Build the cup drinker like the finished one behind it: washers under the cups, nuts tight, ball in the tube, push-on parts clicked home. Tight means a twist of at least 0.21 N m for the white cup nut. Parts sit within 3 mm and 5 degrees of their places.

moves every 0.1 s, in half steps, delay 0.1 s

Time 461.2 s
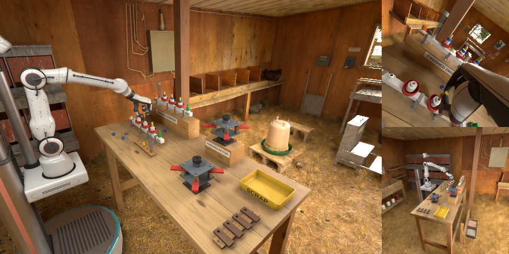C524 R419628580506600505577492563000t524553654i526580655m509564589r486561580l469560572e311544493

R501508496509500491500
R498510496511500488500
R496510495512500486500
R496510495507500490500
R500508497
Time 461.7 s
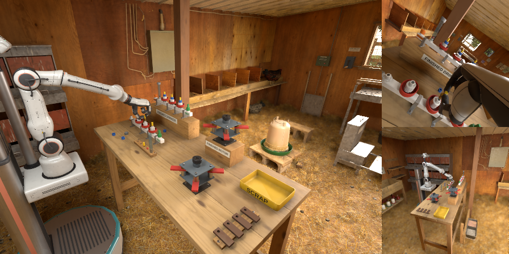C524 R420630580518597515575477561000t524553654i526580655m509564589r486561580l469560572e306544490

R497504498
R496502495
R495502494
R495502497
R500502500493500510500
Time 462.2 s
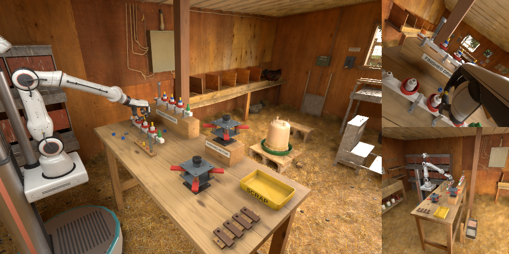C524 R419631579519597515575476561000t524553654i526580655m509564589r486561580l469560572e305544489

R507502505486500517500
R510502507483500520500
R508502506486500517500
R504500501491500509500
R501498498498500503500
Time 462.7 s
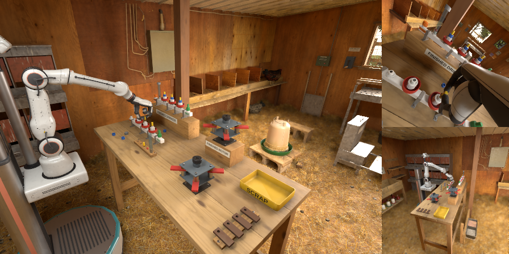C524 R420632580506600504577493563000t524553654i526580655m509564589r486561580l469560572e312544494

hold
hold
R498506499
R500514497
R500516497
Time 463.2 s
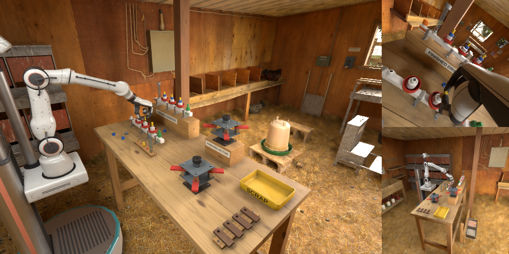C524 R420634580504600503577495563000t524553654i526580655m509564589r486561580l469560572e313544495

R501510498
hold
hold
Rt501508496i501494497
Rt500503499i500498499
Rt500499500i500501500
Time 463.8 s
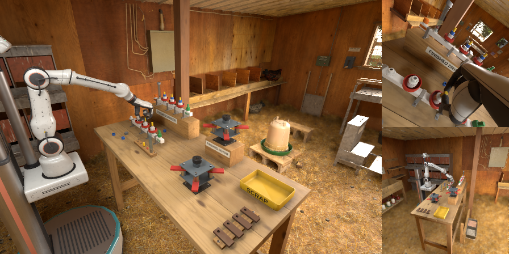C524 R420635579504600503577495563000t524553654i526580655m509564589r486561580l469560572e314544495

Rt500499500i500501500
Rt500498500i500502500
Rt500498500i500502500
R498498499t500497500i499503500
hold
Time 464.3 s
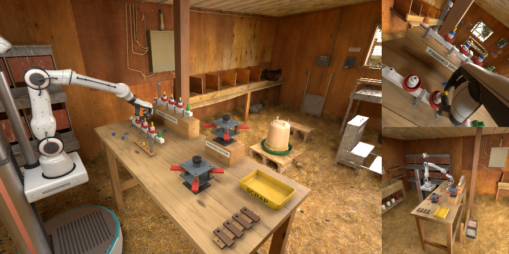C524 R420636579504600503577495563003t524550654i526583656m509564589r486561580l469560572e314544495

Rt500498500m500499504r500499502l500499502
Rm500498509r500496505l501497507
Ri500501501m500497511r500497509l501498505
Rm500499510r500499505l502497505
Rr500500503l501498504
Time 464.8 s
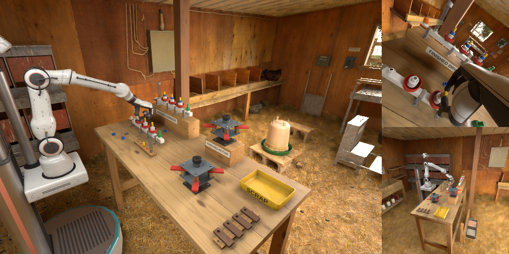C524 R420635580504600503577495563005t524547654i525586656m509561600r486557587l469557578e314544495

Rr500500503l501498504
R500482497m499501502
R500458497t501499500i500501500r500500503l500500502
R502450487500498500500t500495501i499504500r500500503l500501502
R503458471500496500500m500500501r500500503
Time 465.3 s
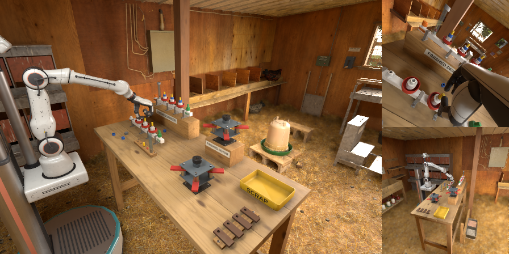C524 R420630579505600504577494563006t524547654i525587657m509562605r486557591l470555583e313544495

R507470444500494500500t500497500
R510482416500492500500
R511496400500490500500
R512508399499490502500
R513522402499492502500
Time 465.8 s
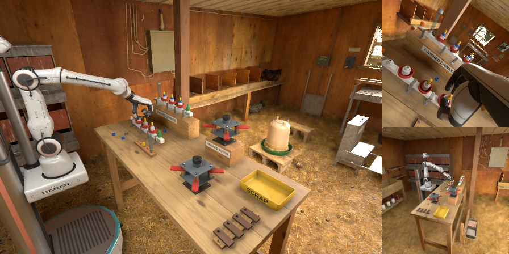C524 R423625559505600504572494569012t524543654i525590657m509562605r486557594l470555584e306544491

R512534406499492502500
R512548410499490502500
R510558419499492502500
R507568434497494500500
R506574453497496500500
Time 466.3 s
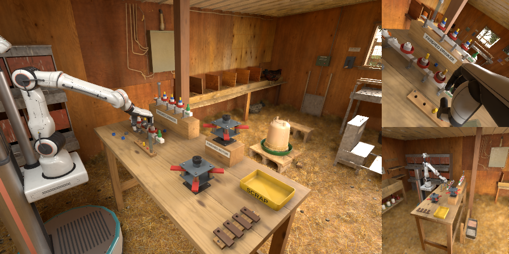C524 R426635537504600505567494574012t524543654i525590657m509562605r486557594l470555584e307544491

R503566471
R500546486
R498526496498500499500
R498516499
hold
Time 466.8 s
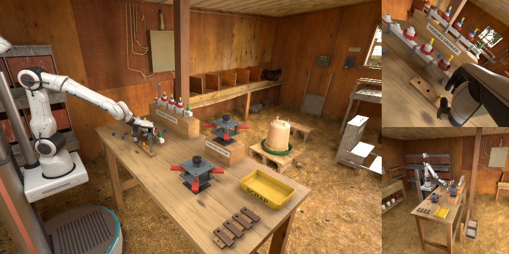C524 R427650530503600504565494575012t524543654i525590657m509562605r486557594l470555584e313544492

R500502500
hold
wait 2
R499516502t500504500i500496500
R500532503t500504499i500497499m500500499r500500499
R500532503t500503500i500498500m500500501r500500501
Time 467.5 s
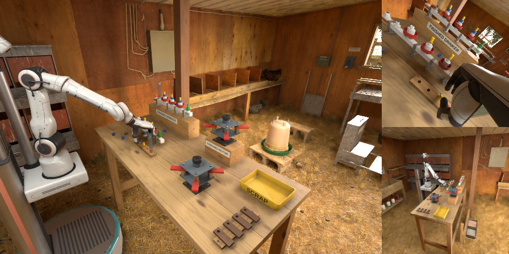C524 R427652530504600504565495575011t524544654i525589657m509562605r486557594l470555584e314544492

R500522500t500502500i500497499m500500499r499500500
Rt501505498i501494497m500500496r500501497l501501497
R500502500t500499500i500499500m500500501r500501500l501500500
Rt500498501m500500502r500500501
Rt500500502i500499502
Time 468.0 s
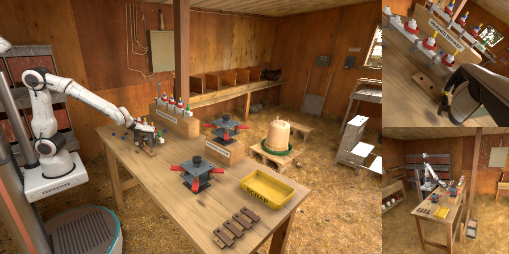C524 R427658531503600504565495575002t525549653i526584655m509561603r486558592l470556583e317545492

Rt500504501i501495501
Rt500505500i501495500
Rt500505500i501494500
Rt500499500i500497500
Rt500502498i500496497m500500499r500500499l500500499
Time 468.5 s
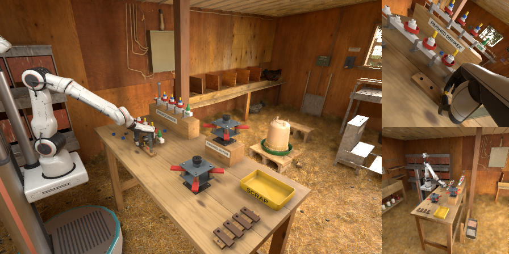C524 R427658531504600504565495575000t525551655i526582657m509561605r486557594l470555584e317545492

Rt501507496i501493495m500500496r500500496l500500497
Rt501511494i502490494m500500495l501500496
Rt501510495m500500495r500500496l501501496
Rt501510496m500500495r500500496l501501496
Rm500500496r500501496
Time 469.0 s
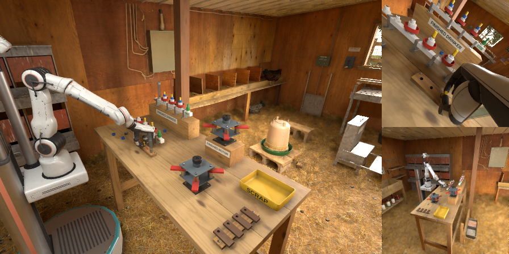C524 R427658531504600504565495575000t524552654i526579656m509562601r486557590l470556581e317545492

Rm500500496r500501496l500501497
Rm500500496r500501496l500501497
R498496499t502506497i501495498m500500496r500501496l500501497
R498482499t501504498i500497499m500500496r500501496l500501497
R499462502m500501497l500501497
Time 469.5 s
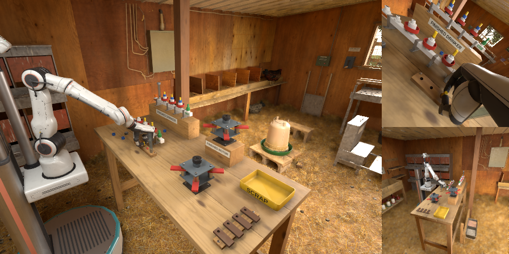C524 R427658531504600504565495575000t524552654i526579656m509562593r486558583l470558575e317545492

R497440508m500502498r499502498l500501498
R493426517m500502498l500501499
R485422538500502500500t502505498i501496498r499502499
R476426562500504500500t502506498i501495498
R471436580500506500500t502507497i501494497
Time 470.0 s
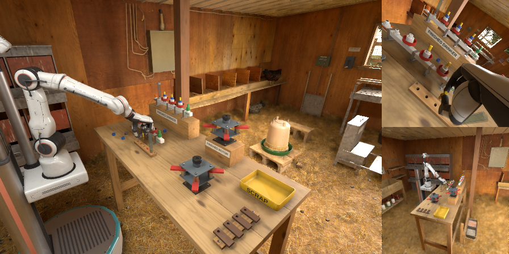C524 R425641535504600504566494575000t524552654i526580656m509564589r486560580l469559572e309544491

R468452590500506500500t501509497i501493497
R466462598502506501500t501509496i501491496
R466470598502506501500t502510495i502490495
R464478600502508501500
R463484601502508501500
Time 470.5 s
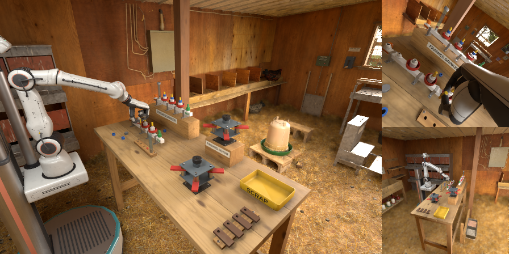C524 R418629557504600503570495571000t524552654i526579656m509564588r485561579l469559572e303544489

R463490601503506500500
R464492600503506500500
R466496598503508500500
R467500592503508500500
R473504569
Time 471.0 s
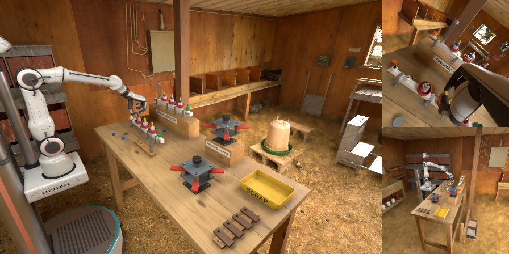C524 R408626585504600502575495566000t525552654i526579656m509564588r485561579l469559572e308544492

R482504543502502501500
R491504523503502502500
R495504511
R498502503t501507497i501494498
Rt501504498i501497499r500501499
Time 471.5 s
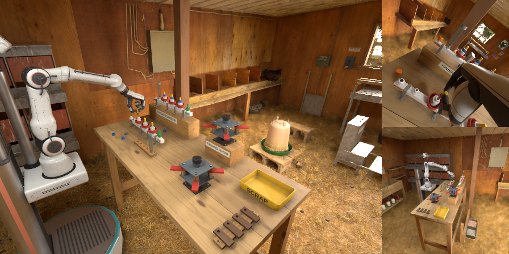C524 R403627600504600503577495563000t525552654i526579656m509564588r485561579l469559572e312544496

hold
Ri500496498
hold
hold
hold
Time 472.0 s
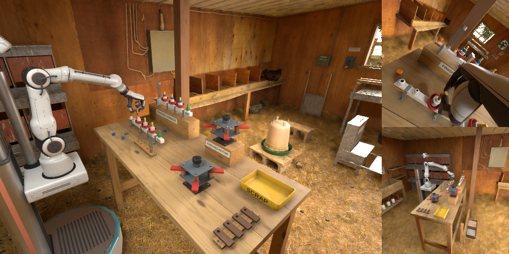C524 R403628600504600503577495563000t525552654i526580657m509564588r486561579l469560572e312544496

hold
hold
R501498496
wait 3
R500500497503500495500
R501500496507500490500
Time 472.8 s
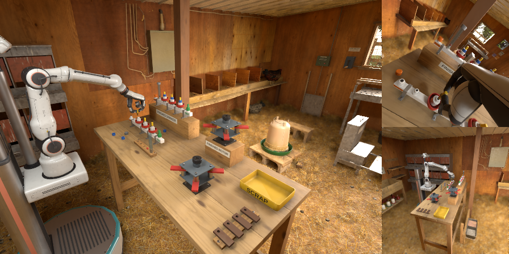C524 R403627600504600504577494563000t525552654i526580657m509564588r486561579l469560572e312544496

R502500494508500489500
R503502495509500491500
R502504497506500495500
R500508497503500495500
R500510497507502490500
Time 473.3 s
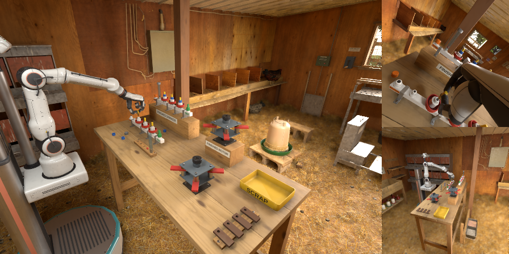C524 R404628600512599510576484563000t525552654i526580657m509564588r486561579l469560572e309544493

R496510495511502488500
R495508497509500491500
R497508498
R498506496
R496502495
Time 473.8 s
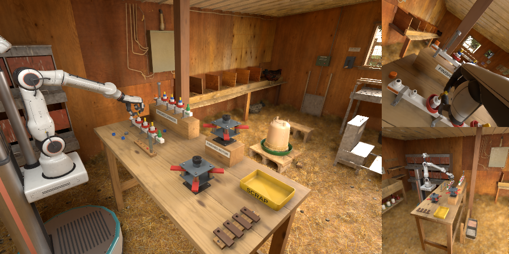C524 R404631600519597515575476561000t525552654i526580657m509564588r486561579l469560572e307544490

R495500494
R496500495499500502500
R503500500491500509500
R508502503486500517500
R510504507483500520500
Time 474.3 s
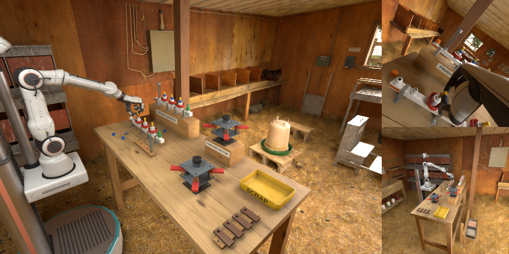C524 R403632599516598513576479561000t525552654i526580656m509564588r486561579l469560572e307544491

R508502506486498517500
R503500502493498510500
R500498500498500503500
hold
hold
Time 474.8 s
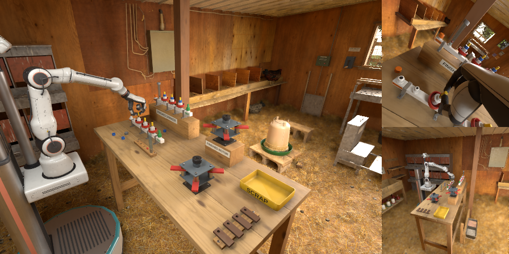C524 R404633600504600503577495563000t525552654i526580656m509564588r486561579l469560572e313544497

R500506497
R500514497
R500514497
R501510498
hold
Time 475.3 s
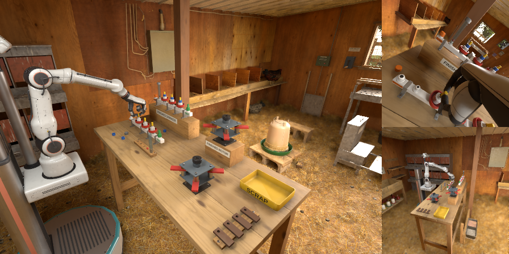C524 R404635600504600503577495563000t525552654i526580656m509564588r486561579l469560572e313544498

R498502499
hold
hold
Rt500503499i500497499
Rt500501500i500499500
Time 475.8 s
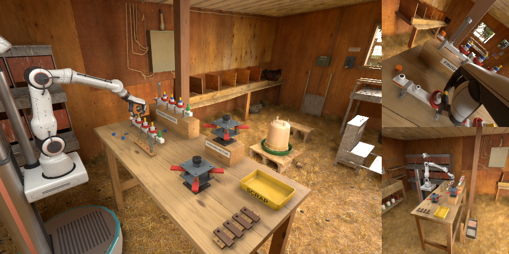C524 R404636600504600503577495563000t525552654i526580656m509564588r486561579l469560572e314544498

R500498497t500499500i500501500
Rt500499500
Rt500498500i500502500
Rt500498500i499502500
Rt500496500i499504500
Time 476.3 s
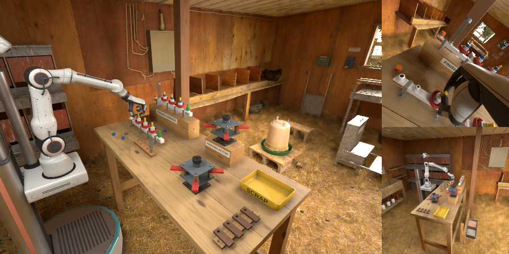C524 R404636600504600503577495563002t525550654i526581657m509564588r486561579l469560572e313544498

Rt500498500i499504500m500499505r500498503l501498503
Ri500503500m500498510r500498505l500498505
Rm500497511r500496506l501497508
Rm500500509r500498508
Rm500500506r500499505l501500504
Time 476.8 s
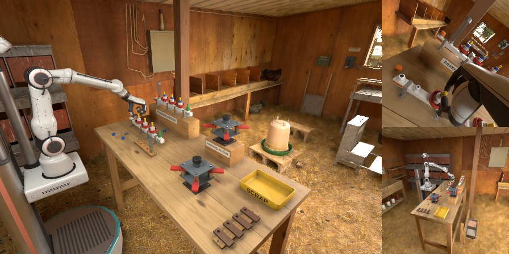C524 R404636600504600503577495563005t524547654i525586657m509561599r486557585l469556579e313544498

Rr500500503l501500502
Rm499500503r500500503l501500502
Rr500500503l500500502
R500494497r500500503l500500502
R500476497r500500502
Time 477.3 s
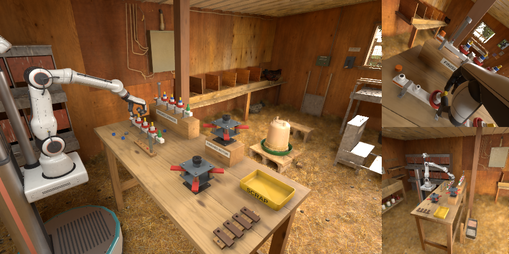C524 R404636600504600503577495563006t524547654i525587657m508561605r486557592l469556583e313544498

R500454497t500497501i499503500l501499501
R494454491500504500500t500491500i499508499r500500501
R488466479500510500500t499490500i498509499
R476488464500518500500i499506500
R468508448500524500500
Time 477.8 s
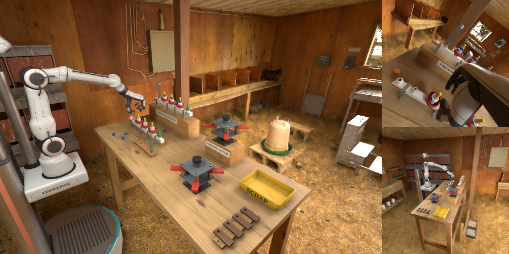C524 R402626597505600503581494559019t524538654i524595656m508562605r486557594l470555584e310544495

R460526438500528500500
R456540430499532502500
R456552430499534502500
R456560430497534500500
R458566434496532502500
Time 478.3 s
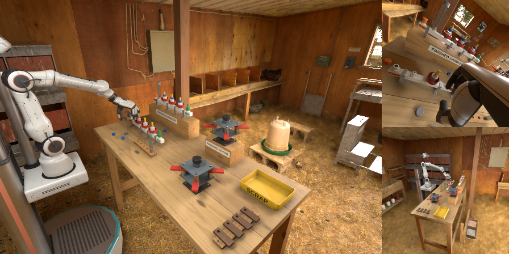C524 R392635581505600503593494536021t523536654i524596657m508562605r486557594l470555584e301545482

R460568438496530502500
R465570446497526500500
R472566456499520502500
R483552471498514503500
R491536484
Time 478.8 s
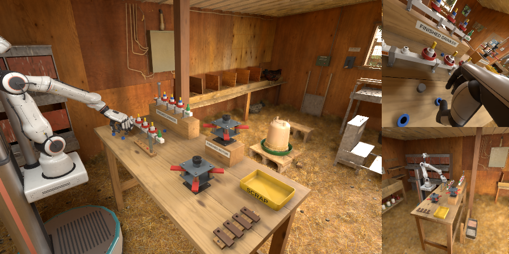C524 R382654565505600502599495510021t523536654i524596657m508562605r486557594l470555584e299546476

R496522495497502500500
R498514496
R500506497
hold
hold
